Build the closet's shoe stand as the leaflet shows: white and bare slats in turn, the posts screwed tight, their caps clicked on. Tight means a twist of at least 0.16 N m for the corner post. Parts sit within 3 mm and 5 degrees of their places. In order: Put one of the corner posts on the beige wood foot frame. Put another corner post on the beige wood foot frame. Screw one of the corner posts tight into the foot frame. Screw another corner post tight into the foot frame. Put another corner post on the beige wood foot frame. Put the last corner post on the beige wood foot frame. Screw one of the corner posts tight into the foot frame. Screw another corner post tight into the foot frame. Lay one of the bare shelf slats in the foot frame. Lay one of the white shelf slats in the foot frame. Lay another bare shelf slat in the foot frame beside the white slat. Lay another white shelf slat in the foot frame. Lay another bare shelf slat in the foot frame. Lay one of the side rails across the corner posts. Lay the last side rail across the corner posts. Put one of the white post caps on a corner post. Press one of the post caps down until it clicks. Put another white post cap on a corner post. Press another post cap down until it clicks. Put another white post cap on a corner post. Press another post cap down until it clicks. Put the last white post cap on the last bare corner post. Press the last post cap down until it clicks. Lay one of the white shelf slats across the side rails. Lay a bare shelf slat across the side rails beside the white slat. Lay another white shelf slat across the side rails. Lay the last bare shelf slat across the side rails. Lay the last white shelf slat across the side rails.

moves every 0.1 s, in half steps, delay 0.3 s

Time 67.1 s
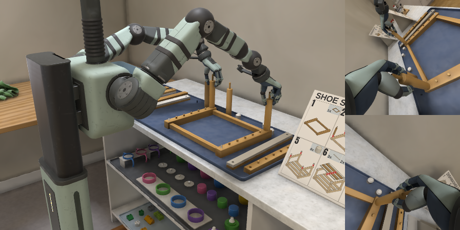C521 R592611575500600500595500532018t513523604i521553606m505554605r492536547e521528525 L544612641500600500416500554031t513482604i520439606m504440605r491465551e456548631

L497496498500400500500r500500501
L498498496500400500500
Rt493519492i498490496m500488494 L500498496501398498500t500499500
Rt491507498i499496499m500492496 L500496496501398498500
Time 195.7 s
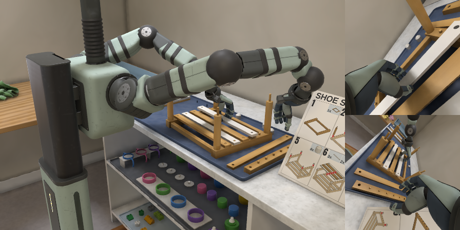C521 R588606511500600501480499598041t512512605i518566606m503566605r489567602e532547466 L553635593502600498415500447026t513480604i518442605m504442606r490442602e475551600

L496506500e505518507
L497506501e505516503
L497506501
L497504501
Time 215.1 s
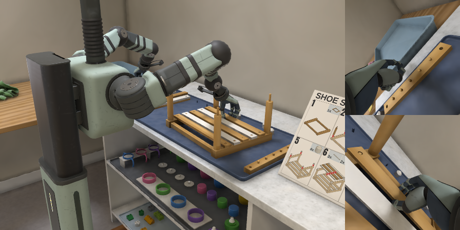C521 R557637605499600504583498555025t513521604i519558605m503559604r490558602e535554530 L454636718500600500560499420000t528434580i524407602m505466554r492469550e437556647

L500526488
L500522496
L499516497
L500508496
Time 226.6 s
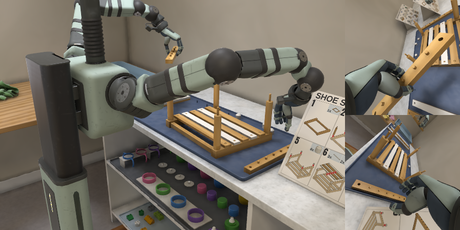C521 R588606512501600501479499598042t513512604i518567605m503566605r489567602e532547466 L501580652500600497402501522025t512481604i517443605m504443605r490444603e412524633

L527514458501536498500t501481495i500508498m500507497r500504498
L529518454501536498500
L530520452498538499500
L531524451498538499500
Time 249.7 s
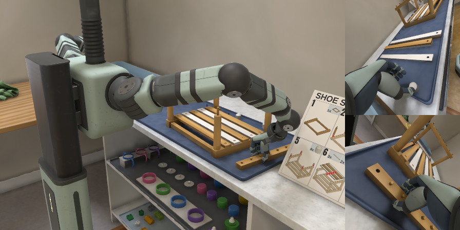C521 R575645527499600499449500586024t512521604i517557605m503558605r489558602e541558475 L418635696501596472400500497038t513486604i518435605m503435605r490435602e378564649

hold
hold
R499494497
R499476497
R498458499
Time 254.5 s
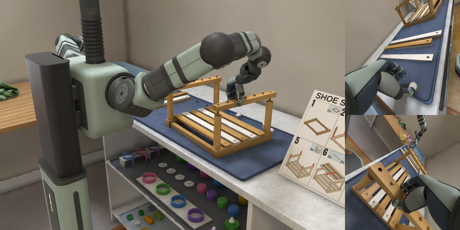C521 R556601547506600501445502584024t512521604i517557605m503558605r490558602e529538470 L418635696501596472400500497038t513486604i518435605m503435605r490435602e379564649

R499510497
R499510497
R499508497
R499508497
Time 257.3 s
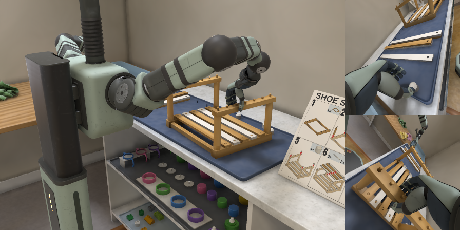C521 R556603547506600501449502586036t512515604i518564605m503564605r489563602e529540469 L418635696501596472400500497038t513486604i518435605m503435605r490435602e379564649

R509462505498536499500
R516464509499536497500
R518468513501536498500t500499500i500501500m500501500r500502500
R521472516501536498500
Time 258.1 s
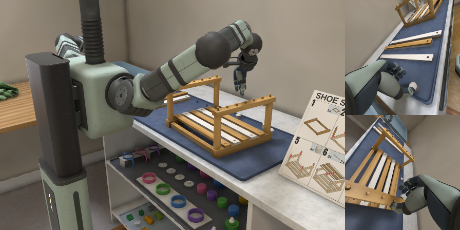C521 R562587552508600497502503600038t512514604i518564605m503565605r489565602e526535468 L418634696501596472400500497038t513486604i518435605m503435605r490435602e379564649

R549494535501538498500
R554496538501538498500
R555498541499536497500
R555498541499536497500
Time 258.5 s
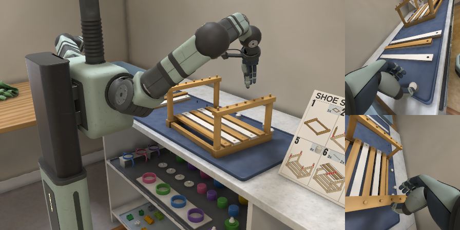C521 R570585558508599494526503597038t512514604i518564605m503565605r489565602e526531478 L418635696501596472400500497038t513486604i518435605m503435605r490435602e379564649

R555498541499536497500
R555498541499536497500
R555498541500536496500
R556498539500536496500
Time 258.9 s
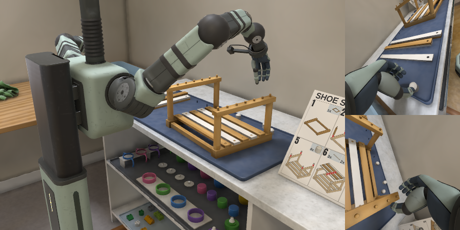C521 R583585569507599491555503584038t512514604i518564605m503565605r489565602e528529495 L418635696501596472400500497038t513486604i518435605m503435605r490435602e378564649

R558500540499536497500
R554504538501536498500
R550508538502536497500
R545516530500536496500
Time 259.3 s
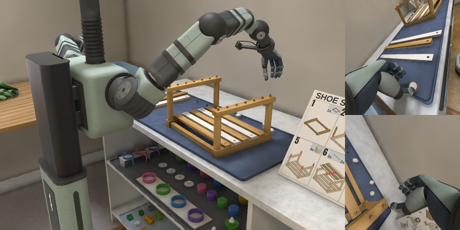C521 R596585579506599489576503566038t512514604i518564605m503565605r489565602e528532516 L418635696501596472400500497038t513486604i518435605m503435605r490435602e378564649

R538528526499536497500
R525546521499536497500
R511566518500532496500
R498584499500528496500
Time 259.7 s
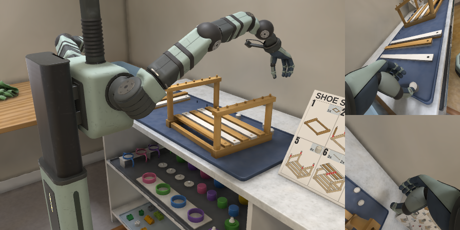C521 R605588586504599488589502545038t512514604i518564605m503565605r489565602e527548540 L418635696501596472400500497038t513486604i518435605m503435605r490435602e378564649

R486598485502524497500
R476604477501522498500
R472600477498520499500
R473596480498516499500
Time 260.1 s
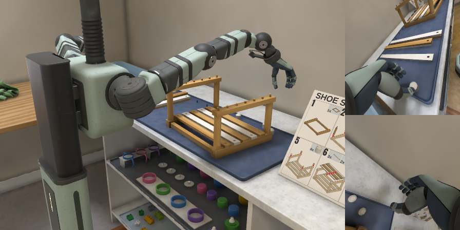C521 R607605589503599487597501524038t512514604i518564605m503565605r489565602e527560546 L418635696501596472400500497038t513486604i518435605m503435605r490435602e378564649

R475588483501514498500
R480568486501512498500
R488542489500508500500
R493520492500504500500
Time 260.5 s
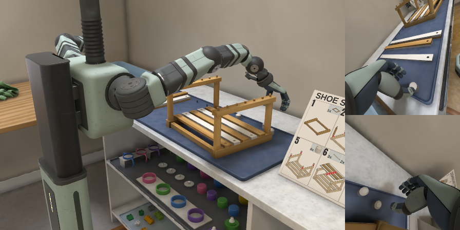C521 R600629585502599487600500508038t512514604i518564605m503565605r489565602e532562540 L418635696501596472400500497038t513486604i518435605m503435605r490435602e378564649

R496506495500502500500
hold
hold
hold
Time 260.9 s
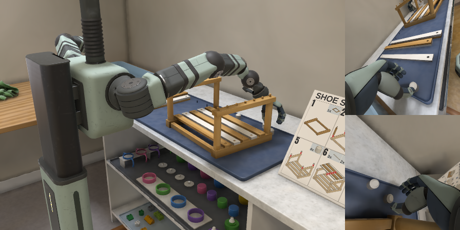C521 R599635584501599487600499504038t512514604i518564605m503565605r489565602e532564540 L418635696501596472400500497038t513486604i518435605m503435605r490435602e378564649

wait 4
R499498495
hold
hold
hold
R499518495
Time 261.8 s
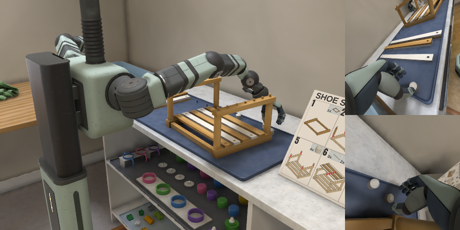C521 R599635584501599487600499504038t512514604i518564605m503565605r489565602e532564540 L418635696501596472400500497038t513486604i518435605m503435605r490435602e378564649

R498538492497500501500t500502500i500498500m501498500r500498500
R498546492t500505500i500494500m501495500r500495500
R498538496t500508500i500491500m500491500r500492500
R498520496t500510500i500492500m500490500r500490500
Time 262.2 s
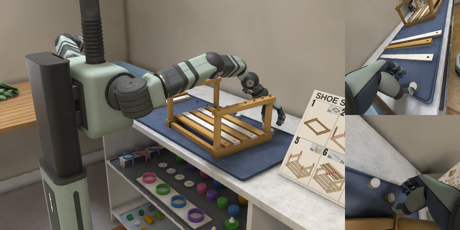C521 R599639583501599485600500504037t512514604i518564606m503564605r489565602e532567541 L418635696501596472400500497038t513486604i518435605m503435605r490435602e378564649

R498506496t500509501i500494500m500495500r500495500
Rt500503501i500495500m500495500r500495500
Rt500501499i500497499m500499499r500494500
Rt501505497i500495498m500498498
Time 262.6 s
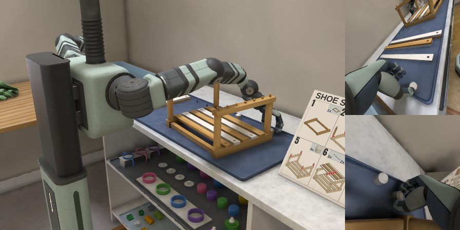C521 R599644583501599485600500504019t512523605i518555606m503555606r489555602e532570542 L418635696501596472400500497038t513486604i518435605m503435605r490435602e378564649

Rt501510497i500495498m500498499
Rt501509498
Rt501507499r500499500
hold
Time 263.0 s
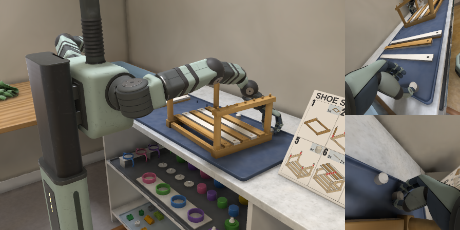C521 R599645583501599485600500504018t512523604i518554605m503554605r489549602e532570542 L418635696501596472400500497038t513486604i518435605m503435605r490435602e378564649

hold
hold
hold
hold
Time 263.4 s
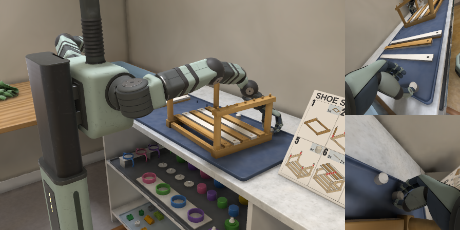C521 R599644583501599485600500504018t513524604i518554605m503554605r489548602e532570542 L418635696501596472400500497038t513486604i518435605m503435605r490435602e378564649

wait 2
R499494497
R498478496
R498458496
R499452495
R498458496
R498476496
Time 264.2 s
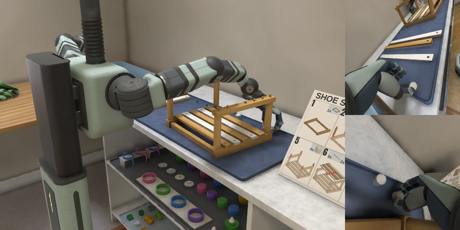C521 R599638583501599485600500504018t513524604i518554605m503554605r489548602e532567541 L418635696501596472400500497038t513486604i518435605m503435605r490435602e378564649

hold
hold
R501476498500498500500
R504450500500496500500
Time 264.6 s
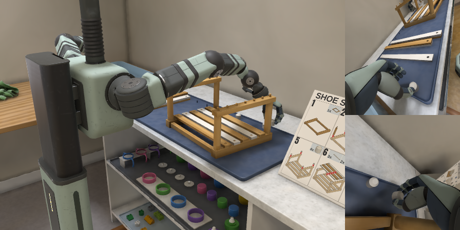C521 R599634583501599485600500504018t513524604i518554605m503554605r489548602e532564540 L418635696501596472400500497038t513486604i518435605m503435605r490435602e378564649

R508422502500492500500
R511404504500488500500
R513394505501486498500
R510392503501486498500
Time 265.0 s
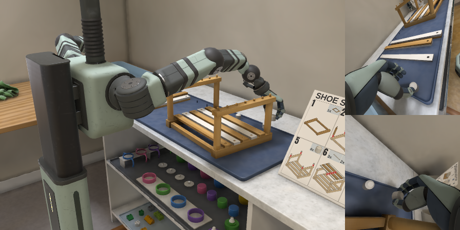C521 R600625584501599485600500507018t513524604i518554605m503554605r489548602e531559541 L418635696501596472400500497038t513486604i518435605m503435605r490435602e378564649

R503396495500480500500
R494406483498472499500
R484434468498466499500
R475460460499464497500e520440401
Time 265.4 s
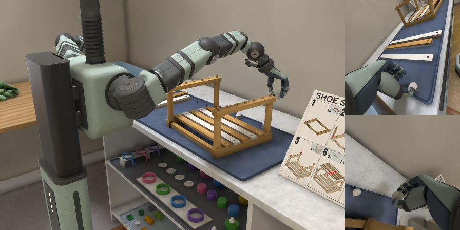C521 R602602585504599485598499520018t513524604i518554605m503554605r489548602e527550540 L418635696501596472400500497038t513486604i518435605m503435605r490435602e378564649

R468482459499462497500e522460395
R467494458500462500500
R466504459500464500500
R466510462499466497500
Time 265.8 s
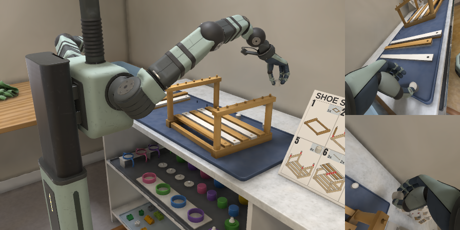C521 R597591577511598486587497549018t513524604i518554605m503554605r489548602e530537519 L418634696501596472400500497038t513486604i518435605m503435605r490435602e378564649

R473516471498476499500
R484520479500486500500
R494514490502492501500
hold
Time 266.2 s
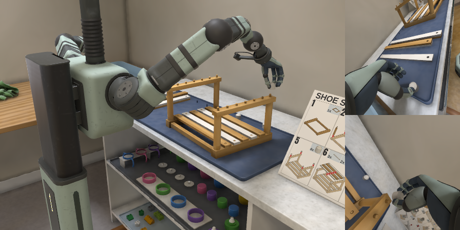C521 R591593571515598488576497565018t513524604i518554605m503554605r489548602e532534501 L418634696501596472400500497038t513486604i518435605m503435605r490435602e378564649

hold
hold
hold
hold
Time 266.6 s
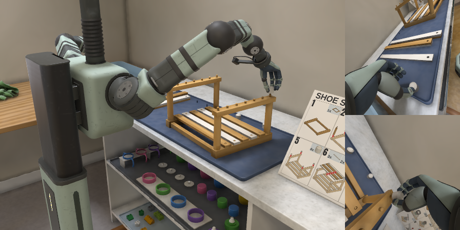C521 R591595570515598489573497568018t513524604i518554605m503554605r489548602e533535499 L418635696501596472400500497038t513486604i518435605m503435605r490435602e378564649

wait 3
R500502496
R502506497
R502506497499500502500
hold
R499504497
R498506496
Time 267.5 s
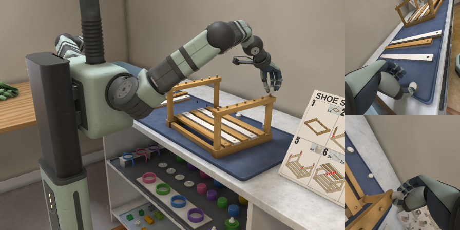C521 R591596570514598489573497568018t513524604i518554605m503554605r489548602e533535499 L418635696501596472400500497038t513486604i518435605m503435605r490435602e378564649

R499508495
R500508496
R499510497
R499510497
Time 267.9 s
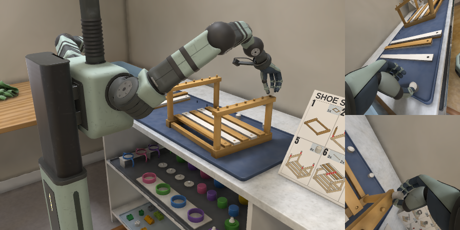C521 R591597570514598489573497568018t513524604i518554605m503554605r489548602e534536499 L418635696501596472400500497038t513486604i518435605m503435605r490435602e378564649

hold
hold
hold
Rt500504499i499498500m500499500
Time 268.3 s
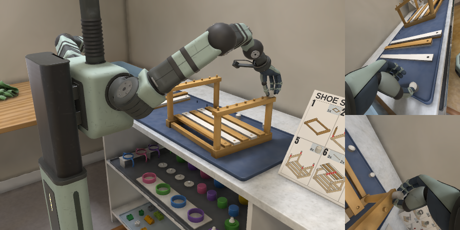C521 R591599570514598488573498568018t513524604i518554605m503554605r489548602e534536499 L418635696501596472400500497038t513486604i518435605m503435605r490435602e378564649

Rt500499500i500499500m500499500
Ri500501500m500501500r500501500
Rt500499500
Rt500499500i500501500m500502500r500502500
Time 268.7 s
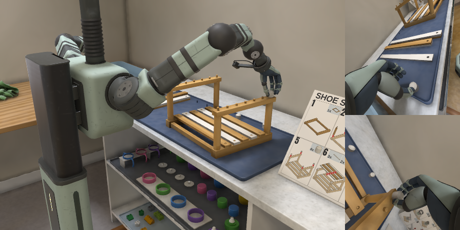C521 R591599570514598488573497568019t513523604i518555606m503554606r489548602e534536499 L418635696501596472400500497038t513486604i518435605m503435605r490435602e378564649

Rt500499500i500501500m500502500r500502500
Rt500496500i500505500m500505500r500505500
Rm500505500r500508500
Rr500509500
Rr500507500
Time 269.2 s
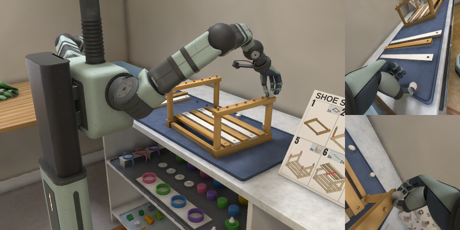C521 R591599570514598488573498568022t513521604i518556605m503556605r489551602e534536499 L418635696501596472400500497038t513486604i518435605m503435605r490435602e378564649

hold
hold
R499492497
R499476497
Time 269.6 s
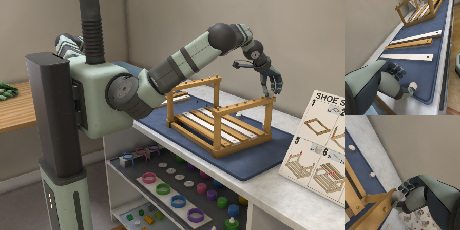C521 R591599570514598488573498568030t513518604i518560605m503561606r489560602e534536499 L418635696501596472400500497038t513486604i518435605m503435605r490435602e378564649

R504470500
R510476506
R516484512
R519494515
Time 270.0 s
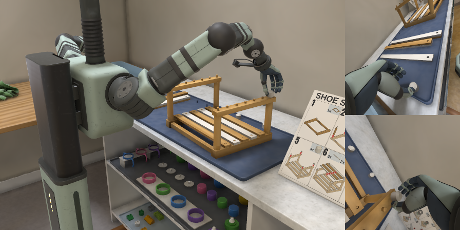C521 R592595570514598489573497568030t513518604i518560605m503561606r489561602e533535500 L418635696501596472400500497038t513486604i518435605m503435605r490435602e378564649

R515500511
R505500503
hold
hold
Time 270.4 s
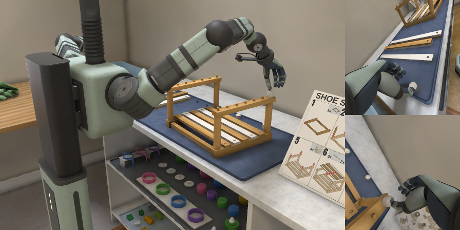C521 R595593573514598488573498568030t513518604i518560605m503561606r489561602e533535505 L418635696501596472400500497038t513486604i518435605m503435605r490435602e378564649

R499502497
R501506498
R499510497
R499510497
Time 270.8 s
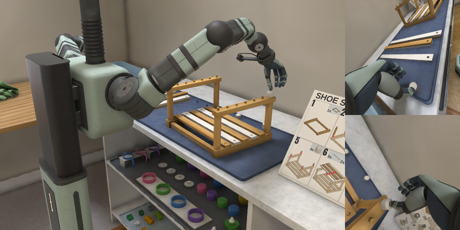C521 R595593573514598488573498568030t513518604i518560605m503561606r489561602e533535505 L418635696501596472400500497038t513486604i518435605m503435605r490435602e378564649

R500514496
R500518496
R501522494
R503526495t503500501
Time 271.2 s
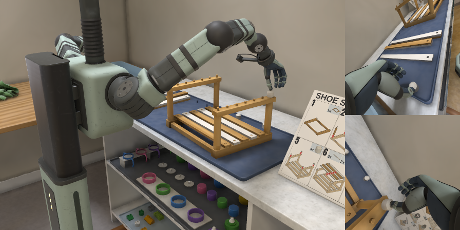C521 R595594574514598489573497568030t511518604i518560605m503561606r489561602e533536505 L418635696501596472400500497038t513486604i518435605m503435605r490435602e378564649

R503528495
R504502498500500500500
R503502495t505499501
hold
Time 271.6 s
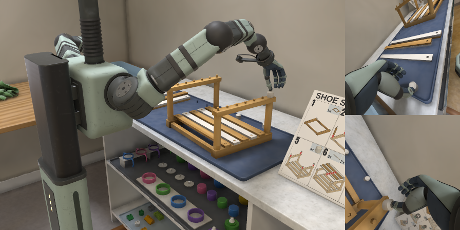C521 R595594574514598489573497568030t510518604i518560605m503561606r489561602e534536505 L418635696501596472400500497038t513486604i518435605m503435605r490435602e379564649

R499504495
Rt503501500
hold
Rm500499500
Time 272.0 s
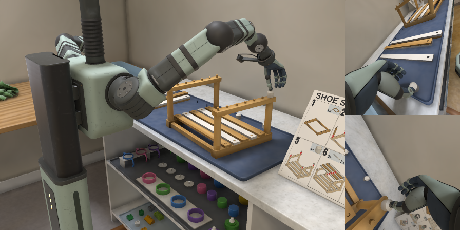C521 R595594574514598489573497568031t513517605i518560605m503561606r489561602e533536505 L418635696501596472400500497038t513486604i518435605m503435605r490435602e379564649

R497506501500496500500t502497500i499503500m500503500r500503500
R492506509500488500500t502495500i499504500m500504500r500504500
R484506523501480498500t502495500
R479508536499474497500t504496500i500502500
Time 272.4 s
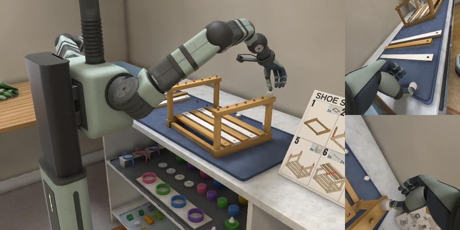C521 R595594574515598489573497569031t513517605i518561605m503561606r489562602e533536505 L418635696501596472400500497038t513486604i518435605m503435605r490435602e378564649

R478508543499468497500t503498500
R477502544499466497500t500500499
R477500544500466496500t498501500
R477504544500464496500
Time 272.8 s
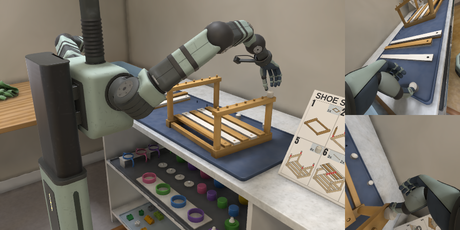C521 R591596583518598491556497583039t515513605i517565605m503565606r489565602e534536507 L418635696501596472400500497038t513486604i518435605m503435605r490435602e378564649

R477508544499464497500
R477510544499466497500
R476514546499466497500
R476520546499466497500
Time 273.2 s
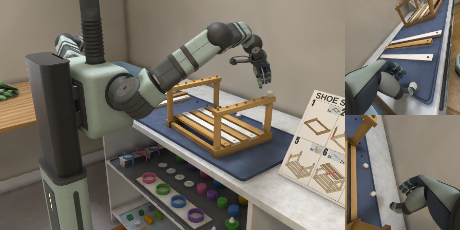C521 R586597594523597496531496595039t513513605i517565605m503565606r489565602e534538511 L418634696501596472400500497038t513486604i518435605m503435605r490435602e378564649

R475526548499464497500
R475532548499464497500
R474546550499466497500
R474560552500466496500
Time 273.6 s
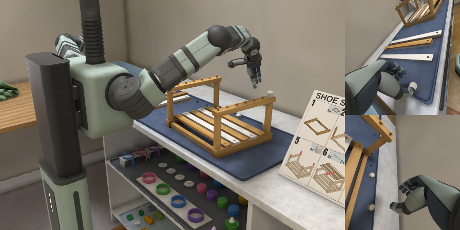C521 R580602605525597501505497600038t513514605i517565605m503565606r489565602e534541518 L418635696501596472400500497038t513486604i518435605m503435605r490435602e378564649

R475572551500470496500
R477582544499476497500
R482586536498482499500
R484584528501486498500
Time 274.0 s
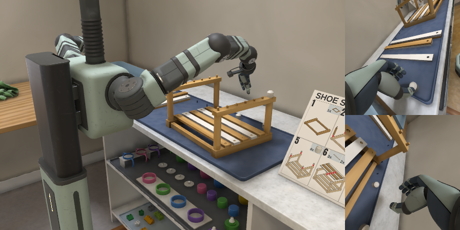C521 R576614616527596506483498599038t513514605i517565605m503565606r489565602e535550528 L418635696501596472400500497038t513486604i518435605m503435605r490435602e378564649

R486568520501490498500
R490548513500494500500
R496526507
R497508501501498498500
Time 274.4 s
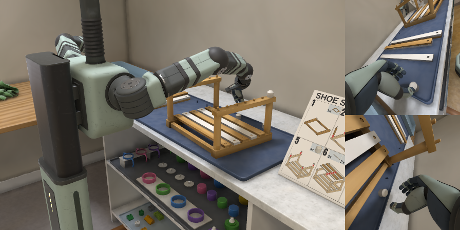C521 R572633623526596509472499596038t513514605i517565605m503565606r489565602e534562536 L418635696501596472400500497038t513486604i518435605m503435605r490435602e378564649

hold
hold
hold
hold
